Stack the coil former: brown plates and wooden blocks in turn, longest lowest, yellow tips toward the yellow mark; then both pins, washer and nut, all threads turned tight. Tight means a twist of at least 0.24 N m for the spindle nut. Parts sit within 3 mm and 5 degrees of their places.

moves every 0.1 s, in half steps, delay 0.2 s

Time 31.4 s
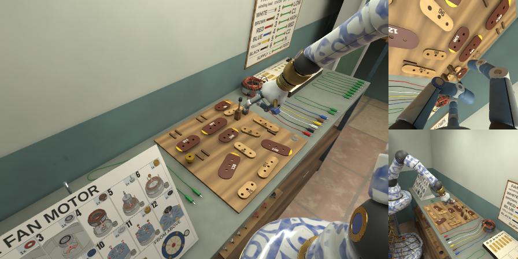C540 R567619421466588533438453562062t500529602i535520647m458524646e593512338

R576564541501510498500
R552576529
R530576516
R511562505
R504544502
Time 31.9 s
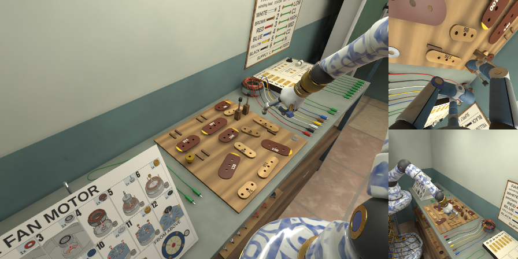C540 R584637431469588535443453567062t500529602i535520647m458524646e602528346

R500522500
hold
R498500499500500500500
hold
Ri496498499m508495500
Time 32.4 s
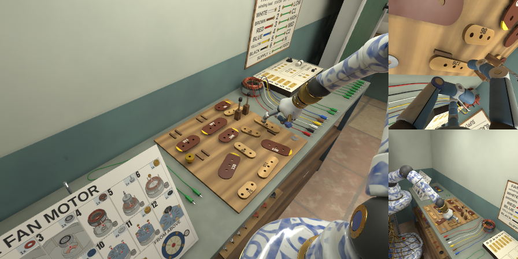C540 R585642431469588536443453567062t500529602i535520647m458524646e603533348

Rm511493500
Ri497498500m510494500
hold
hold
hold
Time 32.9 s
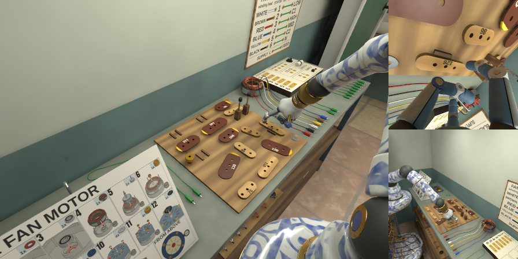C540 R585643431469588536443453567052t500529602i531518646m467518647e603533348

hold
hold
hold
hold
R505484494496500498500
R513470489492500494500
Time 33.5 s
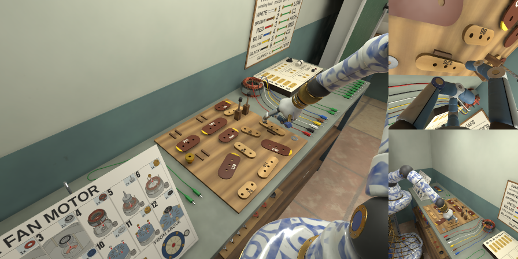C540 R585642431469588535443453567051t500529602i531518647m469518647e603533348

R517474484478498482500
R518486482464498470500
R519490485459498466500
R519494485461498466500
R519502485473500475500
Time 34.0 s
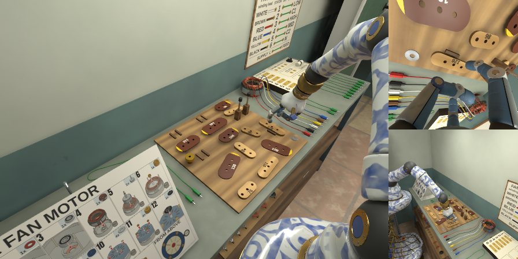C540 R590637426486598514435480574051t500529602i531518647m469518647e588529352

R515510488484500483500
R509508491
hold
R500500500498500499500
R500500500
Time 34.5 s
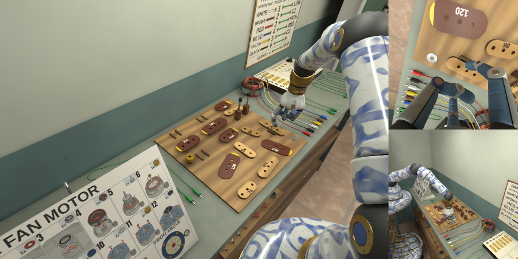C540 R594638423499600501434499575051t500529602i531518647m469518647e581533355

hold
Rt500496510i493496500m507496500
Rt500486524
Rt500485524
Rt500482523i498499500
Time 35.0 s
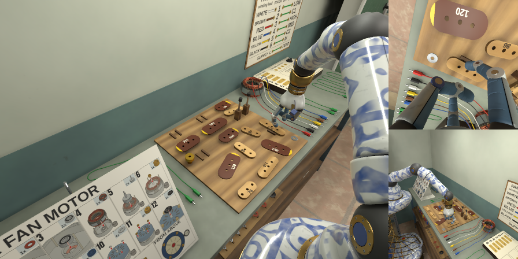C540 R594638423500600500434500575037t500521618i526515647m474515647e581533355

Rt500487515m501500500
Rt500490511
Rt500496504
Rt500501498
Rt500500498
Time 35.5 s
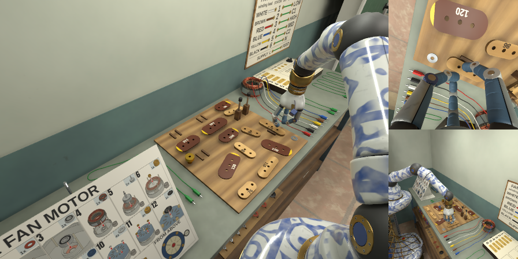C540 R594638423500600500434500575025t500505637i525514647m476514647e581533355

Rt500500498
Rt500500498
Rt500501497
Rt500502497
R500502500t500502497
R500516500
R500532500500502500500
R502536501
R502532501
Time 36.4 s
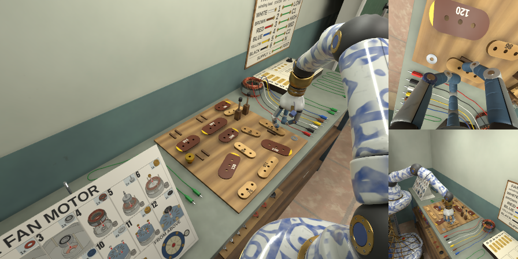C540 R594642423500600500434500575027t500507632i525514647m476514647e581535356

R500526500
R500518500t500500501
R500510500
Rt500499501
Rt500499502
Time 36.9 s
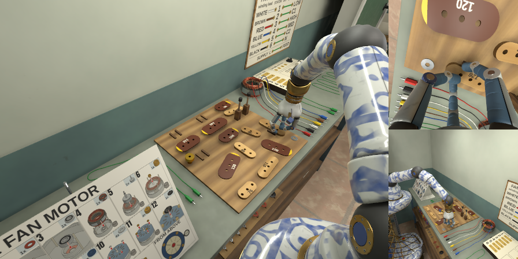C540 R594648423499600500434500576026t500507633i524514646m476514647e581539358

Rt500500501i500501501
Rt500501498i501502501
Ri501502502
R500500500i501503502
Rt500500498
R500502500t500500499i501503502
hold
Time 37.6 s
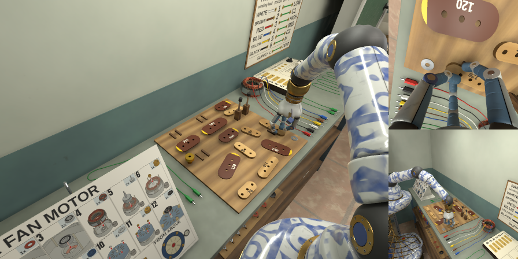C540 R594648423499600500434500576026t500508630i524514647m476514647e581539358

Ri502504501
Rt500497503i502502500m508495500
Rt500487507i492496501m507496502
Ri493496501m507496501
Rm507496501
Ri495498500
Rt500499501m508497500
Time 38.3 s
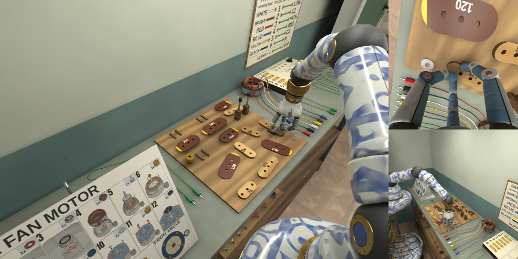C540 R593647423499600500434500575018t500496637i522512649m481510649e581539358

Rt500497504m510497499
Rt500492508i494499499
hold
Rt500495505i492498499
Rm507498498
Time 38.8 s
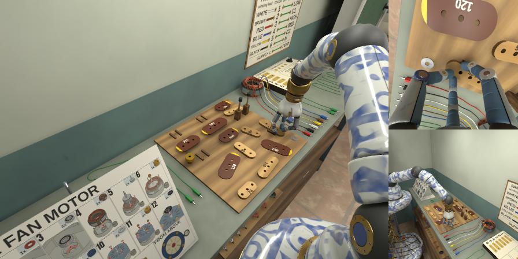C540 R594647424499600500434499576022t500489645i524512650m484509651e581538358

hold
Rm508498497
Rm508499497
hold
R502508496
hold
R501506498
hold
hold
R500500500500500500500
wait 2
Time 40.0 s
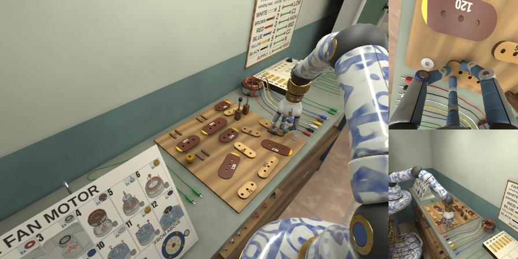C540 R594647424499600500435499576023t500487647i523512651m483509651e581538358

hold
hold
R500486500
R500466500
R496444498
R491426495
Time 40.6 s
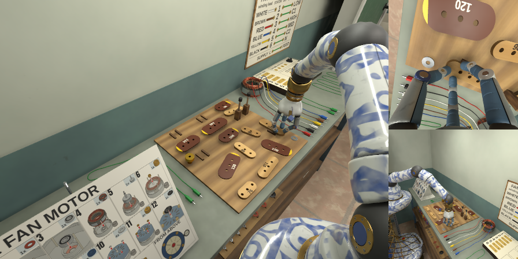C540 R594643424499600500435499576023t500487647i524512651m483509651e581536357

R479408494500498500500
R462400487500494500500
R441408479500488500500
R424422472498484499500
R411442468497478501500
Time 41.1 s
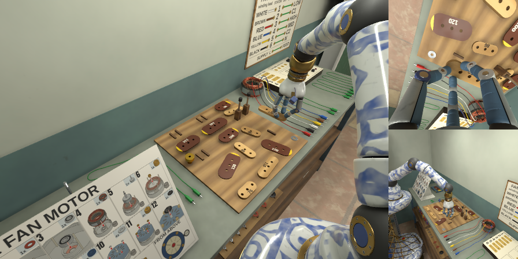C540 R583618420499600501430499571023t500487647i524512651m483509651e576520348

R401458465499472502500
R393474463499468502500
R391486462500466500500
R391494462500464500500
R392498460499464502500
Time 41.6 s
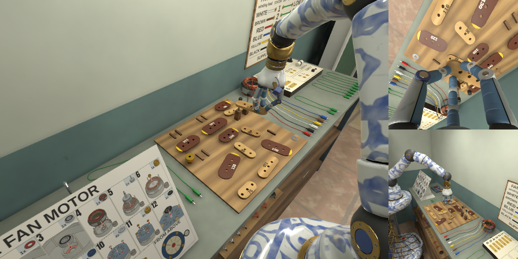C540 R555610410499600501413499549023t500487647i524512651m483509651e565509339

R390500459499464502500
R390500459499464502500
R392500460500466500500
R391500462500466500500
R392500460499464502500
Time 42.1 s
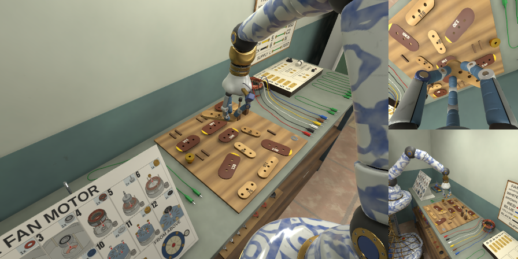C540 R529609400499600500402499520023t500487647i524512651m483509651e555506334

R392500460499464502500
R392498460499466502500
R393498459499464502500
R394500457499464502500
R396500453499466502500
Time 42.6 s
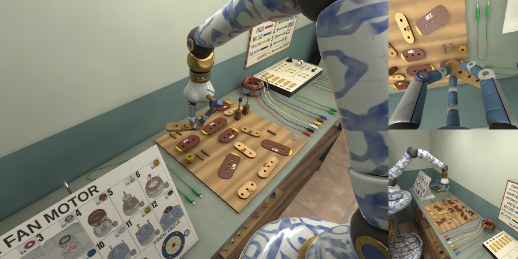C540 R496609387498600499401498483023t500487647i524512651m483509651e544508333

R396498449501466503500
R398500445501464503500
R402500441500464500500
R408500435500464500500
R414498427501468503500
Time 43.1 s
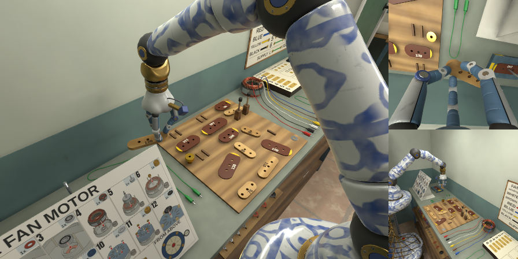C540 R469610372499600498413498451023t500487647i524512651m483509651e531513331

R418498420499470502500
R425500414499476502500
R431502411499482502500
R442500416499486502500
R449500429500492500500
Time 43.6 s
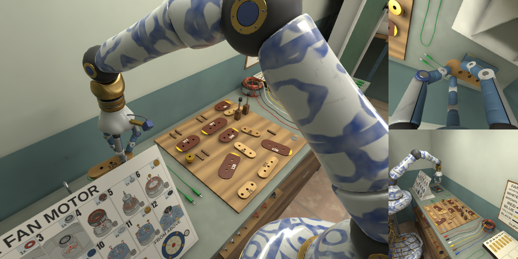C540 R448610349498600498426497432023t500487647i524512651m483509651e520516324

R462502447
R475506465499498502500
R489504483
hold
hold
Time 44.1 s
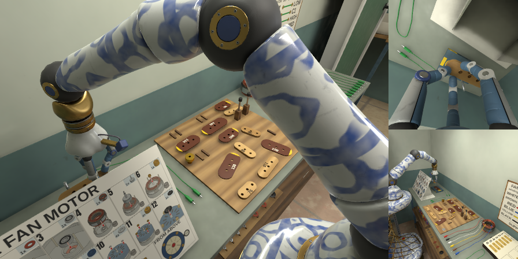C540 R441611339498600498429497430023t500487647i524512651m483509651e514518319

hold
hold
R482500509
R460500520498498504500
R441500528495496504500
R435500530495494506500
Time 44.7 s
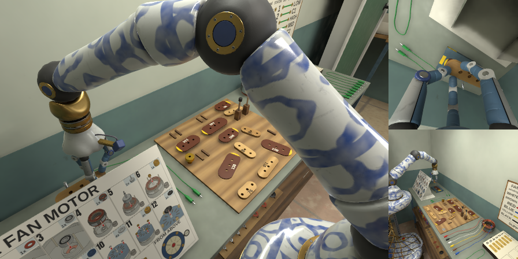C540 R436611340497600497429496430023t500487647i524512651m483509651e512521320

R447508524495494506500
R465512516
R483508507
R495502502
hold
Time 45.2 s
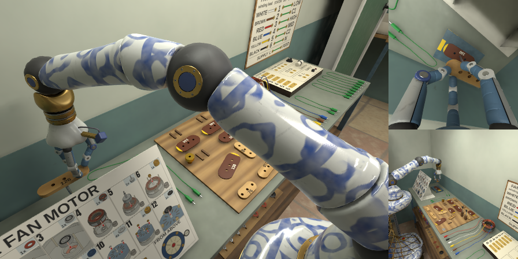C540 R424612345495600493432491427023t500487647i524512651m483509651e503536322

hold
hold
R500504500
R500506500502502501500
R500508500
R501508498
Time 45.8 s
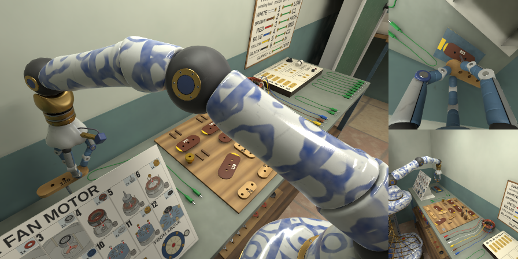C540 R424613346494600494431491428023t500487647i524512651m483509651e503536322

hold
hold
hold
R500500500
R498500499
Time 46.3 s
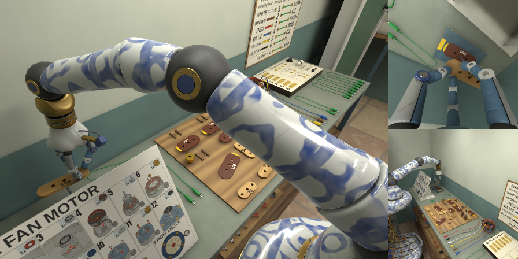C540 R424614345494600494431491428023t500487647i524512651m483509651e504536322

R498500499
hold
R500502500
R500504500
hold
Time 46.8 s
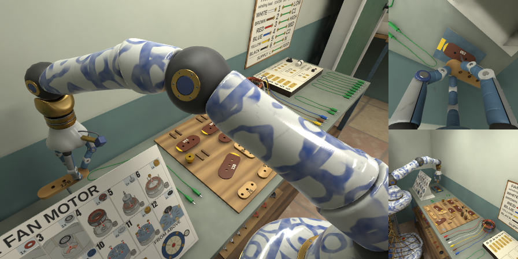C540 R424615345494600494431491428023t500487647i524512651m483509651e503537322

hold
hold
R500502500
R500504500
R500506500
R500508500
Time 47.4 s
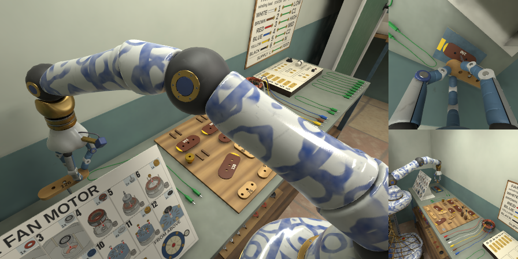C540 R424616345494600494431491428023t500487647i524512651m483509651e503537322

R500508500
R500506500
R502504501
hold
R500502500
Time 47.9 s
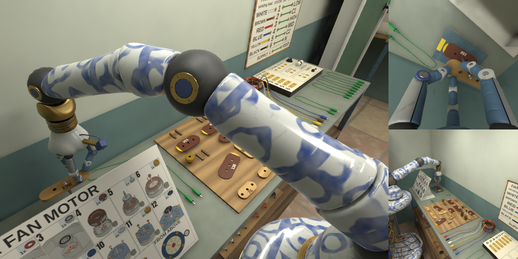C540 R424618345494600494431491428023t500487647i524512651m483509651e503538323

R500504500
R500504500
R500504500
hold
hold
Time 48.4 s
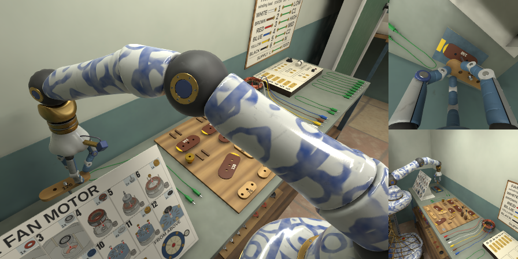C540 R424618345494600494431491428023t500487647i524512651m483509651e503538323

hold
R499496497505500496500
R499494497507498490500
R497494496510498489500
R496494498510500489500
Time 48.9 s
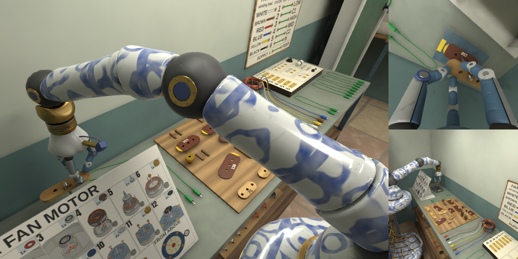C540 R424618345497600497431496427023t500487647i524512651m483509651e501539321

R498496499506500492500
hold
hold
hold
hold
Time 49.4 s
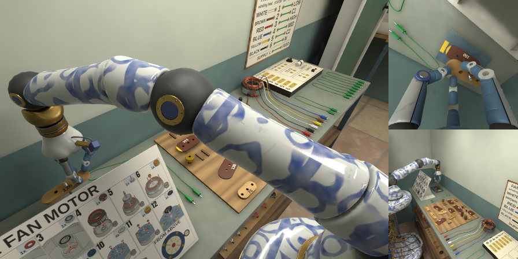C540 R423617345502600502432503427023t500487647i524512651m484509651e498543318

hold
R500502500
hold
R500502500
R502502501
R502504501
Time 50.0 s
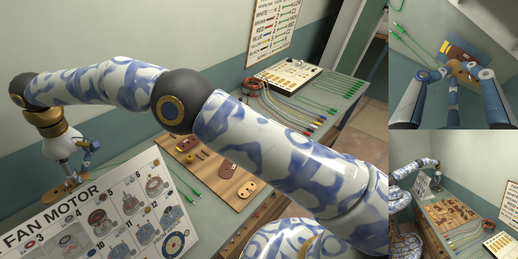C540 R423618345502600502432503427023t500487647i524512651m484509651e498543318

R500504500
hold
hold
hold
R502502501495500504500
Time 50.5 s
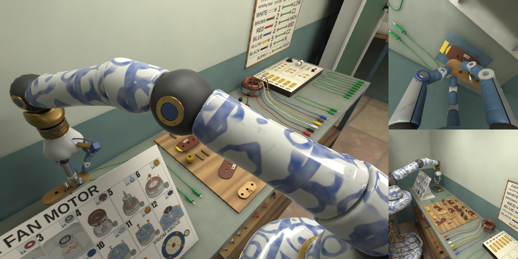C540 R423619345502600502432503427023t500487647i524512651m484509651e498543318

R503502504493500510500
R504502505490498511500
R503502504491498509500
hold
hold
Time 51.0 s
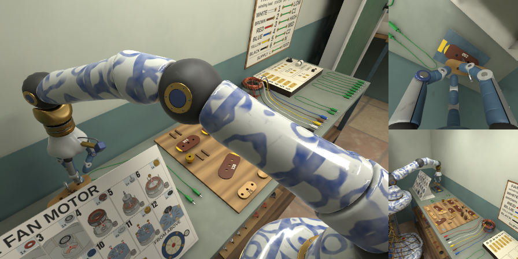C540 R424619346495600495432493427014t500487647i517510649m490508648e501540322

hold
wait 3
R500500500
R500502500
hold
R500502500
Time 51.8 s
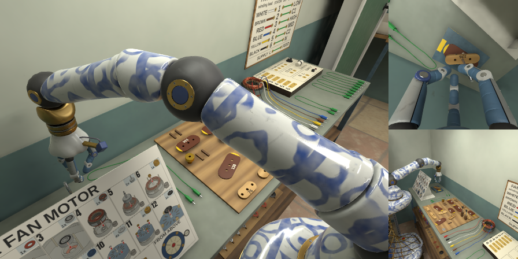C540 R423620346495600495432493427013t500487647i516510649m491508648e502540322

hold
hold
Rt500503500i504502499m495501499
Rt500522488i507504499m492502500
Rt500525483m492502500
Rt500524481i507504498m493503499
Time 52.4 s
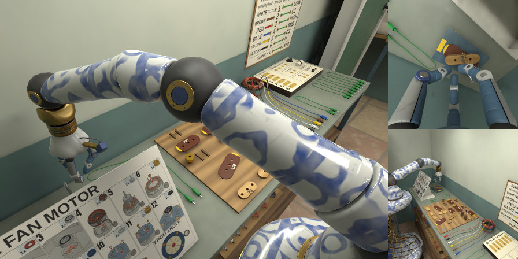C540 R423620346495600495432493427014t500489647i518511648m489508647e501540322

Rt500520478i507504499m493504499
Rt500516478i509505499m493504498
Rt500511479i508504500m492505500
Rt500504492m490506500
Rt500501496m490506501
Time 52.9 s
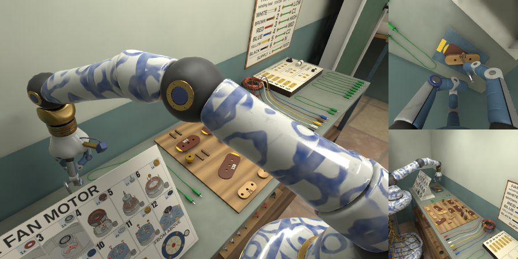C540 R423620346495600495432493427040t500525614i529517647m478513646e501540322

Rt500499497
Rt500499497
Rt500500497
R499502502500498500500t500500496
R491512513503486499500t500500496
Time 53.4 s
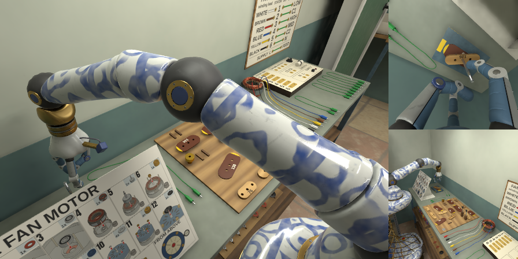C540 R423620346495600495432493427052t500527604i533519647m468519647e501540322

R483526525506472496500t500500496
R483546520507464495500
R491556509509462496500
R498538504506476496500t500500501
R499512502503492499500
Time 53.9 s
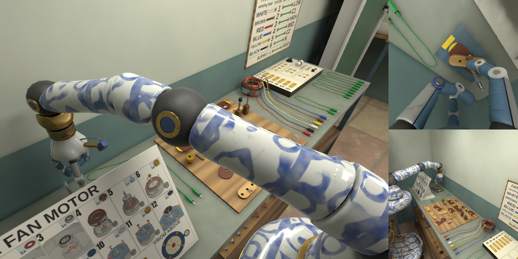C540 R421630350500600499455499411052t500528599i533519647m467519647e496555321

Rt500501502
Rt500501502
hold
Rt500500501
R500514500
R500542500
